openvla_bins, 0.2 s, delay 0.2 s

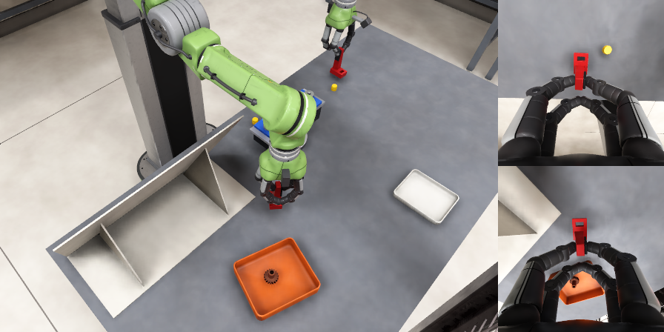R 67 61 856, 0 61 80, 100 -4 4, 9, tips 18 -11 145, 18 14 145, -18 6 145, -18 -3 145. L 268 -366 1197, 0 60 80, -70 57 -43, 9, tips 18 11 145, 18 -14 146, -18 -4 145, -18 4 145. Base. Camera 828, 1 -60 -80

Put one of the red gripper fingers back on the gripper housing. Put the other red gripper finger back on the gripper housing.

128 99 111 129 113 109 0 128 128 128 128 128 128 128 128 128 128 128 128 128 127 106 128 128 128 0 128 128 128 128 128 128 128 128 128 128 128 128 128 128 128
